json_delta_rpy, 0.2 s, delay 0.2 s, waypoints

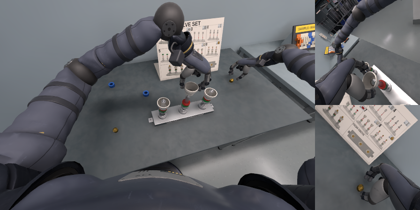R 671 -445 49, 0 0 -100, 86 51 0, 35, tips 15 22 125, 24 72 125, 6 71 125, -10 40 67, -21 39 60. L 415 -109 203, 0 0 -100, 0 100 0, 47, tips 15 -14 124, 24 -77 125, 6 -76 126, -10 -43 56, -22 -41 51. Base. Camera 121 4 505, 55 3 -83, 6 -100 0

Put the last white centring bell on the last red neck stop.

{"right": {"position": {"x": -0.8, "y": 0.3, "z": -0.2}, "thumb": {"thumb_x": 0.0, "thumb_y": 0.1, "thumb_z": 0.0}, "index": {"index_x": -0.7, "index_y": -0.2, "index_z": 0.2}, "middle": {"middle_x": 0.0, "middle_y": 0.5, "middle_z": -0.2}, "ring": {"ring_x": 0.0, "ring_y": 0.0, "ring_z": 0.3}, "little": {"little_x": 0.2, "little_y": 0.0, "little_z": 0.0}}, "left": {"position": {"x": 0.3, "y": -1.2, "z": -4.2}, "rotation": {"roll": -0.1, "pitch": 0.0, "yaw": 0.0}, "grip": 0.34, "thumb": {"thumb_x": 0.6, "thumb_y": -14.0, "thumb_z": -2.0}, "index": {"index_x": -0.9, "index_y": 7.7, "index_z": -1.0}, "middle": {"middle_x": 0.0, "middle_y": 6.5, "middle_z": -1.4}, "ring": {"ring_x": -0.1, "ring_y": -0.3, "ring_z": -0.3}, "little": {"little_x": 0.7, "little_y": 0.9, "little_z": 0.8}}}
